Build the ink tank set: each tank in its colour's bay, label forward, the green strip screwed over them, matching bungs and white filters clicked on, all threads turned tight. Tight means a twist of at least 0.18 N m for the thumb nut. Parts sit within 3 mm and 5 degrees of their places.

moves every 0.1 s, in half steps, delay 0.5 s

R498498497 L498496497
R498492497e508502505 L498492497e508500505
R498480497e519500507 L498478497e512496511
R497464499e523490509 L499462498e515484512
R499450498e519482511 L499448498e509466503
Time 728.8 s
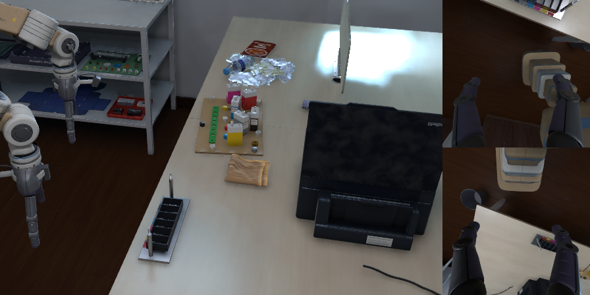C533 R404700481500600500482500598126t500426646i500574647e397623425 L403695573500600500518500402126t500575646i500426647e349622587

R498446497e512474511 L496446498e504456495
R497448495e504466507 L496448498e503454493
R496454498e501462504 L498454497e505458497
R497458499e498460504 L498456497e506460498
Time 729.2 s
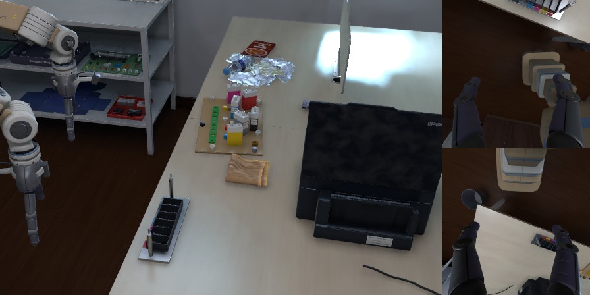C533 R404697481500600500482500598126t500426646i500574647e399623425 L403692573500600500518500402126t500575646i500426647e350622588

R499464498e501462502 L498462497e506462501
R498474497e506472501 L498474497e505470504
hold
hold
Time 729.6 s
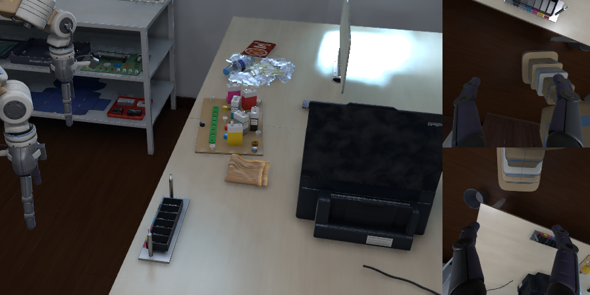C533 R404686481500600500482500598126t500426646i500574647e401617427 L403681573500600500518500402126t500575646i500426647e350613588

L499498498
hold
R498498497
hold
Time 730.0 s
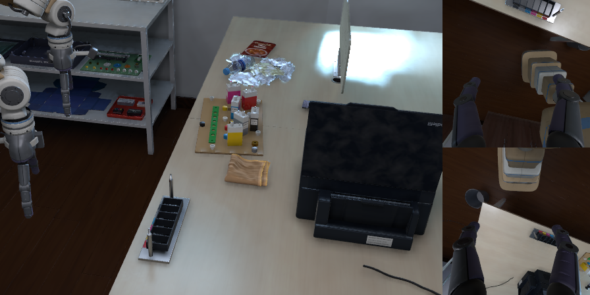C533 R404679481500600500482500598126t500426646i500574647e402609427 L403675573500600500518500402126t500575646i500426647e351605589

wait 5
L496494493
hold
hold
hold
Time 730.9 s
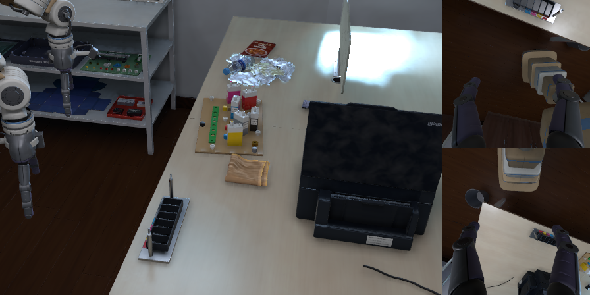C533 R404680481500600500482500598126t500426646i500574647e402609427 L403675573500600500518500402126t500575646i500426647e351605589

R506498458e502486456 L499512510500480500500t500492500i500508500e499500503
R514498415e498474413 L502528525500456500500t500488500i500512500e500508512
R517496394e488470393 L506542534502442499500t500489500i500511500
R515496395e478474400 L507552543502434499500t500491500i500511500
R515498402e481486408 L508558552500426500500t500493500i500511500
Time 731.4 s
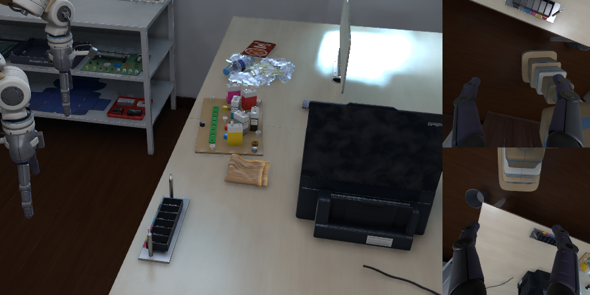C533 R404680481500600500482500598126t500426646i500574647e402609427 L403674573500600500518500402126t500575646i500426647e351605589

R514498405e485498414 L509560554500420500500i500511500
R516498399e475498414 L509562554502412499500t500495500i500511500
R516498399e469502420 L509558551502410499500t500494500i500511500
R516496399e473510425 L507558551502408499500t500493500i500511500
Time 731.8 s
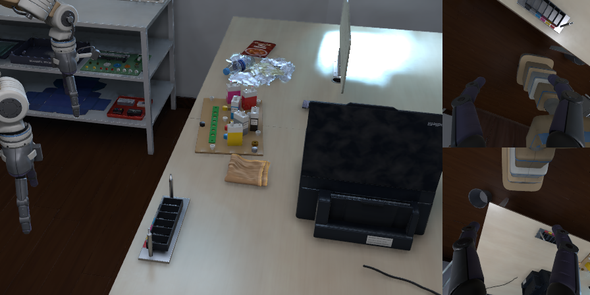C533 R407680467500600500482500598126t500426646i500574647e401604411 L404680578500600500543500410110t500564646i500437647e351607591

R514496405e478516433 L508560552502402499500t500492500i500504500
R508498442e489510464 L509560551503400498500t500492500i500505500
R500498478 L509560554502400499500t500492500
L509560554502400499500t500501500i500501500
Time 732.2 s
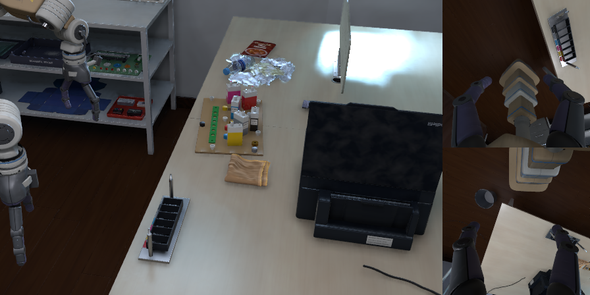C533 R411680446500600501482499598126t500426646i500574647e396603391 L406694590499600499586500450091t500556646i500449647e353616599

R498498501 L507560555502400499500t500491499i500520497
L509560554502402499500t500496500i500501500
L509558551502408499500
L508560552502412499500
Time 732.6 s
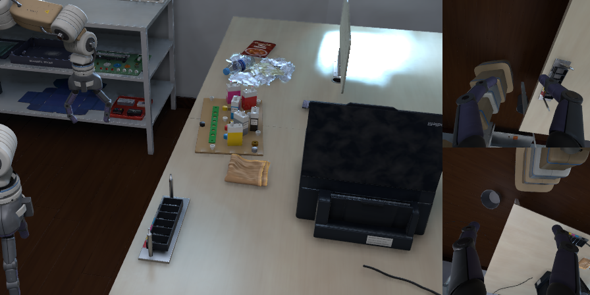C533 R414680428500600501482499598126t500426646i500574647e391606377 L408707601499600500598501518073t500547646i500457647e356626604

L509558551502418499500
L508558549502422499500
L508552545503430498500
L505542537502438499500
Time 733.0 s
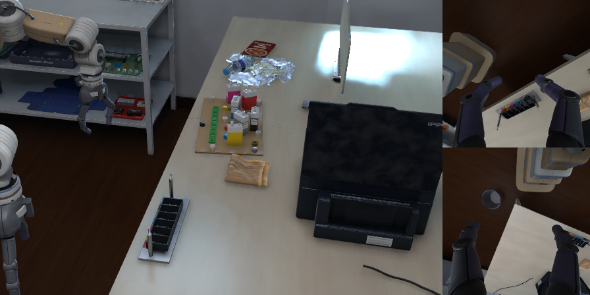C533 R414680428500600500482500598126t500426646i500574647e391605377 L410721613499600500561501579054t500540646i500469646e359636607

L505530526501450497500
L502514513502470499500
L499502503
hold
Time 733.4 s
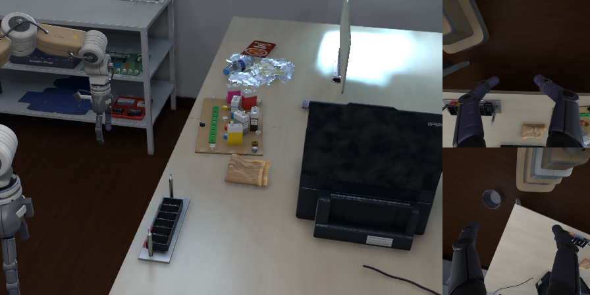C533 R414680428500600500482500598126t500426646i500574647e391605377 L413734624499600499503501600062t500540646i500461647e365646607

hold
hold
hold
R498496497
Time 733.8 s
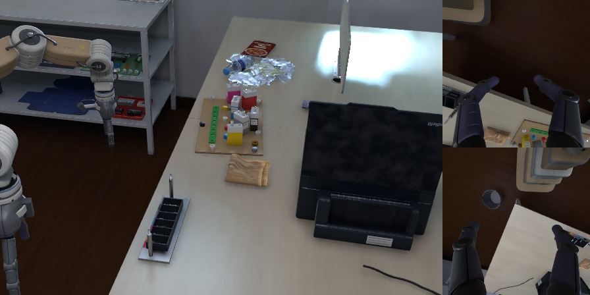C533 R414680428500600500482500598126t500426646i500574647e391605377 L414742631500600500467500595063t500540646i500461647e369653605

R497496495
hold
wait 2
B501502499
B503506497
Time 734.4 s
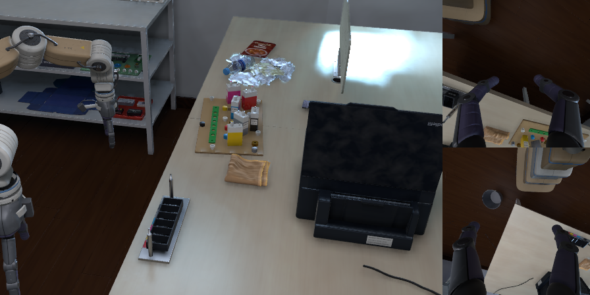C533 R414680428500600500482500598126t500426646i500574647e391605377 L414742631500600500467500594063t500540646i500461647e369653605

B506513494
B510521490
B514527486
B517533483
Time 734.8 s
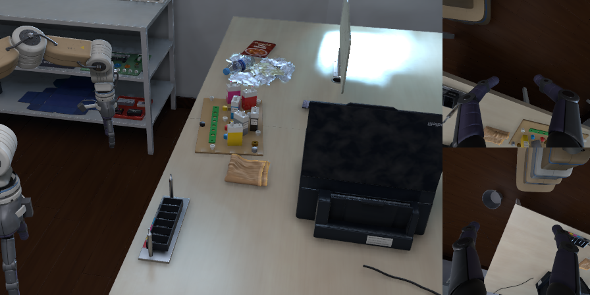C533 R414679428500600500482500598126t500426646i500574647e391605377 L414742631500600500467500595063t500540646i500461647e369653605

B520539480
B523545477
B526551474
B528554473
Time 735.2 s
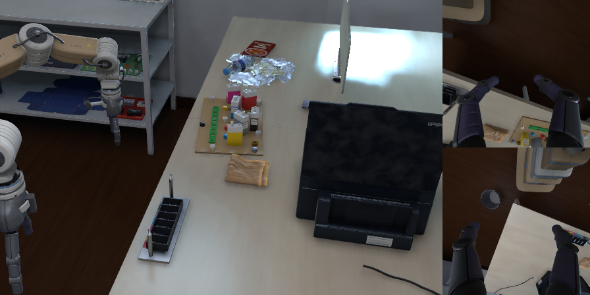C533 R415680433500600500484500599126t500426646i500574647e391605381 L419742636500600501469499595063t500540646i500461647e373653610

B530557472
B532560470
B533563468
B533564468
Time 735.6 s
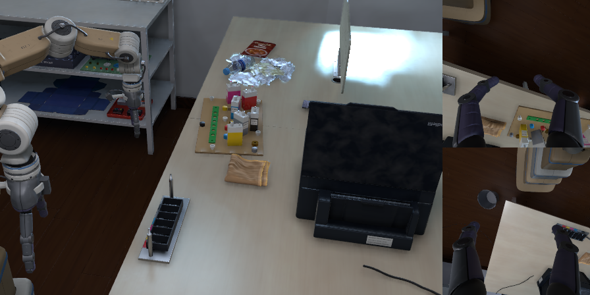C533 R418680447500600500490500600126t500426646i500574647e391605396 L435742649500600500476500597063t500540646i500461647e386653625

B535566467
B534565467
B533564467
B532562468
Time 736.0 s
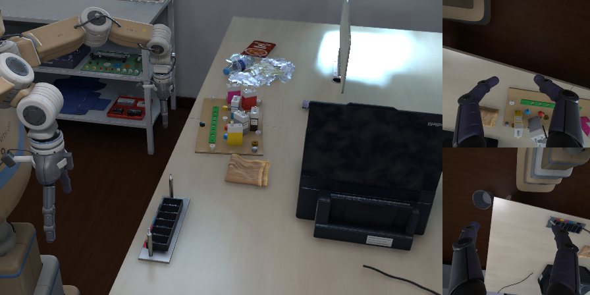C533 R424679467500600500499500600126t500426646i500574647e392605417 L459742666500600500484500599063t500540646i500461647e407653646

B531558470
B530556472
B527552474
B525548476
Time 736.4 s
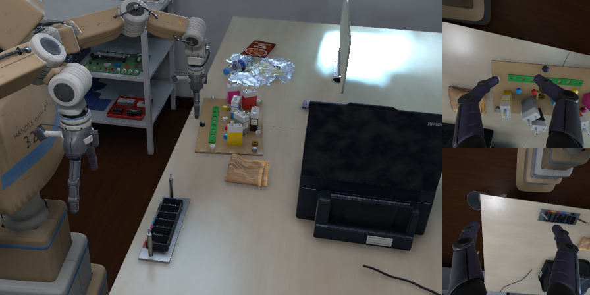C533 R432679488500600500509500600126t500426646i500574647e396605441 L486742683500600500494500600063t500540646i500461647e433653667

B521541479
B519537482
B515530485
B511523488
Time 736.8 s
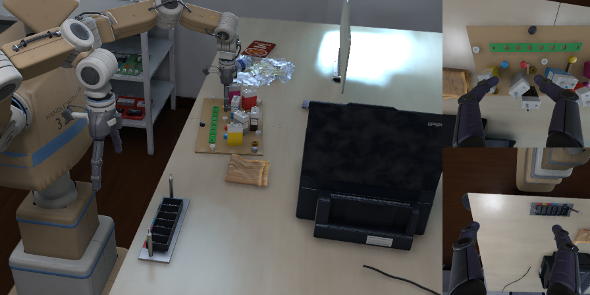C533 R441680505500600500517500599126t500426646i500574647e401605463 L513742695500600500502500600063t500540646i500461647e458653685

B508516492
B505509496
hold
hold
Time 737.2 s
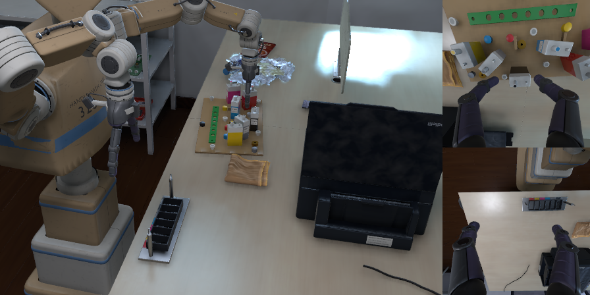C533 R449679517500600500523500597126t500426646i500574647e406605478 L531742703500600500508500600063t500540646i500461647e478653696

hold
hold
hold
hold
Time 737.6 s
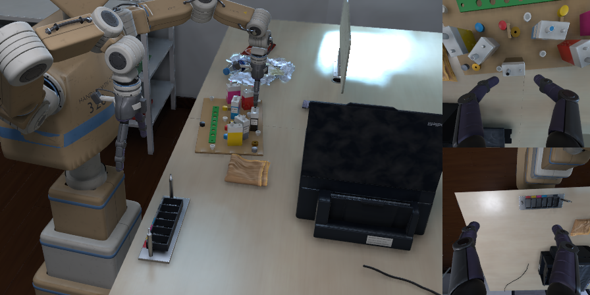C533 R452679521500600500525500597126t500426646i500574647e408605484 L538742705500600500511500599063t500540646i500461647e486653701

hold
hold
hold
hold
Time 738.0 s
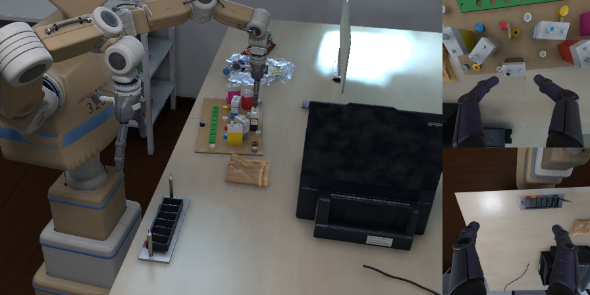C533 R451679521500600500525500597126t500426646i500574647e409605484 L538742705500600500511500599063t500540646i500461647e486653700

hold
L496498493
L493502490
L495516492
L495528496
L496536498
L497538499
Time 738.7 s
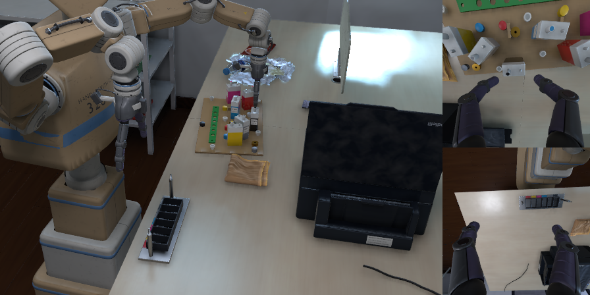C533 R451679521500600500525500597126t500426646i500574647e409605484 L538742705500600500510500599063t500540646i500461647e486653700

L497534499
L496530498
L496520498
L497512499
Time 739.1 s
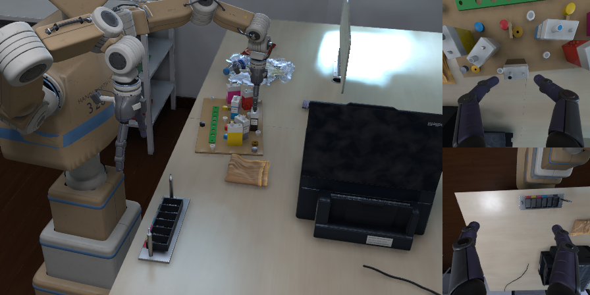C533 R451679521500600500525500597126t500426646i500574647e409605484 L537747704500600500511500599063t500540646i500461647e486655700

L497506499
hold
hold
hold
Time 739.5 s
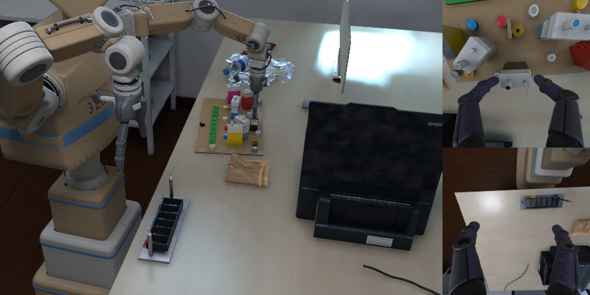C533 R452679521500600500525500597126t500426646i500574647e409605484 L537755704500600500510500599063t500540646i500461647e487660699

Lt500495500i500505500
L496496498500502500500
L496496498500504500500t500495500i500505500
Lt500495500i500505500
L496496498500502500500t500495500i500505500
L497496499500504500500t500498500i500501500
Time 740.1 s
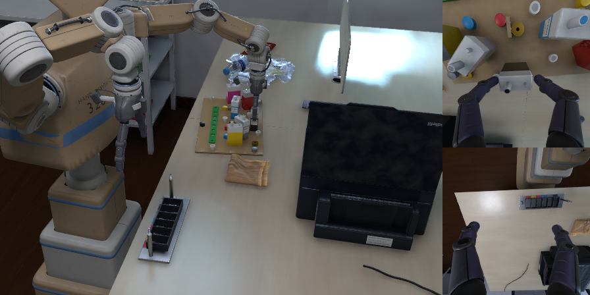C533 R451679521500600500525500597126t500426646i500574647e409605484 L537756704500600500511500599063t500540646i500461647e487662698

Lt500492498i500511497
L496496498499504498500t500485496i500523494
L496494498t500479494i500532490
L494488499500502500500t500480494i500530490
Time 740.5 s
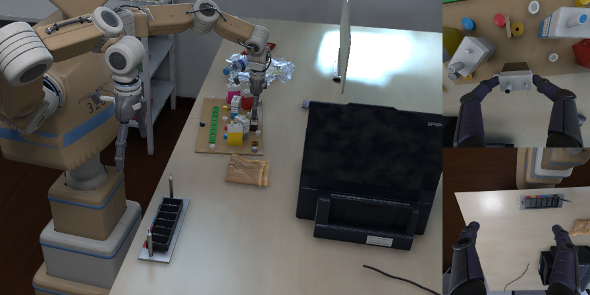C533 R451679521500600500525500597126t500426646i500574647e409605484 L537756704500600500512500599053t500534646i500465647e487662698

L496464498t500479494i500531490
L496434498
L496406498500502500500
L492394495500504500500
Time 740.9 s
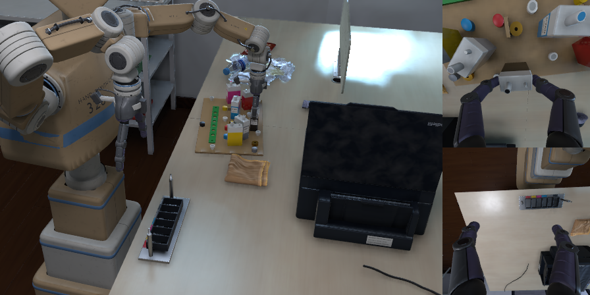C533 R452679521500600500525500597126t500426646i500574647e409605484 L537756704500600500515500599049t500532646i500467647e487662698

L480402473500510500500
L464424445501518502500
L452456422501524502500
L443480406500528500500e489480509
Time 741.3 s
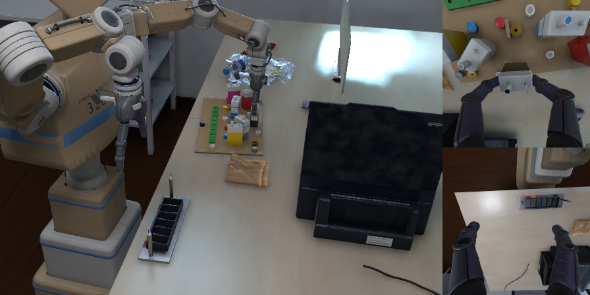C533 R452679521500600500525500597126t500426646i500574647e409605484 L538750704500600500516500599048t500532646i500467646e486658700

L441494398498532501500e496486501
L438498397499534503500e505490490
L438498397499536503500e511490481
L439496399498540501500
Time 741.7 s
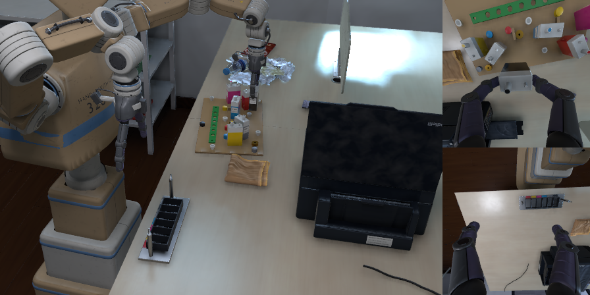C533 R451679521500600500525500597126t500426646i500574647e409605484 L534731698501600500523500597048t500532646i500467646e482646705

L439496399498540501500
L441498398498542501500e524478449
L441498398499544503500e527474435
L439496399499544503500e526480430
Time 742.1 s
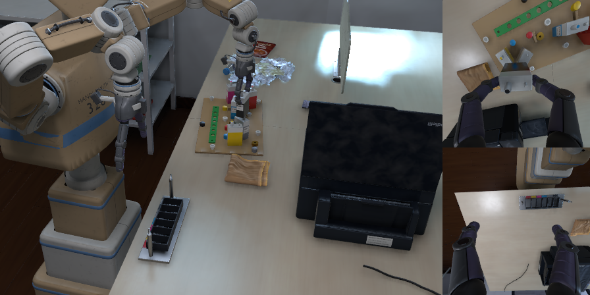C533 R451679521500600500525500597126t500426646i500574647e409605485 L523729678501600501544499590048t500532646i500467646e480643706

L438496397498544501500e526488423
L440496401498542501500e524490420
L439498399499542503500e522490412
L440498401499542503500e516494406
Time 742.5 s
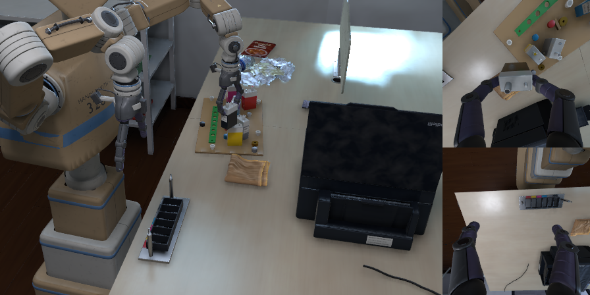C533 R451679521500600500525500597126t500426646i500574647e409605485 L511728657501600501569499573048t500532646i500467646e484639699

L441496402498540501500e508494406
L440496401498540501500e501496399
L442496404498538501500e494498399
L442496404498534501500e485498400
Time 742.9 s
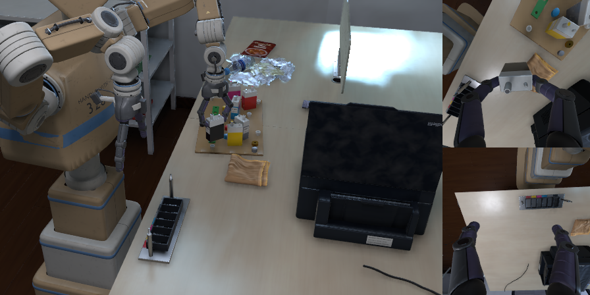C533 R451679521500600500525500597126t500426646i500574647e409605485 L498728635501600501588499547048t500532646i500467646e489636683

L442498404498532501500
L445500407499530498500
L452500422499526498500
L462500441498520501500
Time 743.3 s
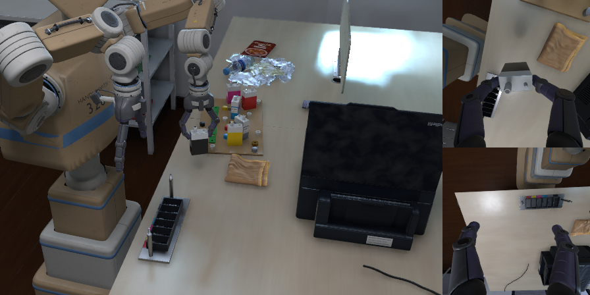C533 R451680521500600500525500597126t500426646i500574647e409605485 L486728614500600501598500518048t500532646i500467646e491634661

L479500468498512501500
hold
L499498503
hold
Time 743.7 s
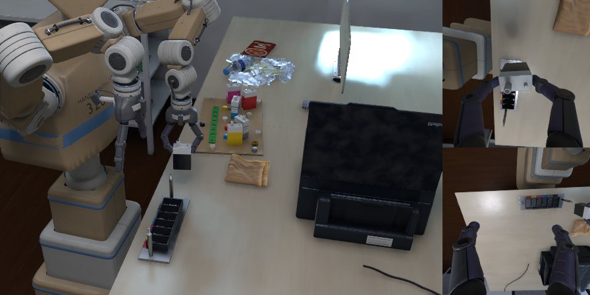C533 R451680521500600500525500597126t500426646i500574647e409605485 L474728593500600501600500494048t500532646i500467646e486634639

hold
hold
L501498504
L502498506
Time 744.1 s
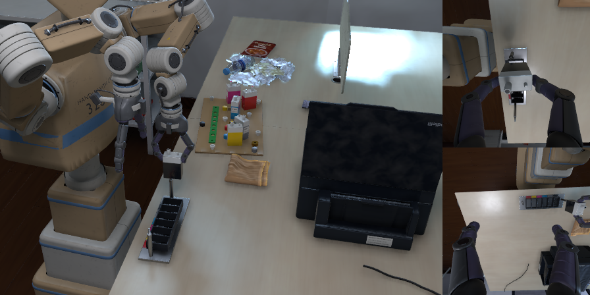C533 R451680521500600500525500597126t500426646i500574647e409605485 L469729585500600501599500484048t500532646i500467646e483635631

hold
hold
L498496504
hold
